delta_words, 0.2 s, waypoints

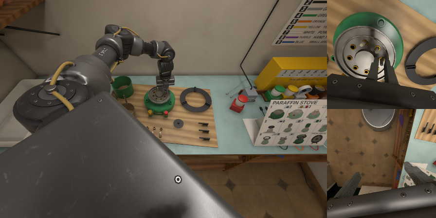R 423 335 -25, 0 100 0, -31 0 95, 110. L 11 653 594, 0 100 0, 99 0 12, 15. Base. Head 43 56. Camera 779, 0 83 56, 100 0 0

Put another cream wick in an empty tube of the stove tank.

R right 0 L right 0 tipaway 0 open 8 B500500500
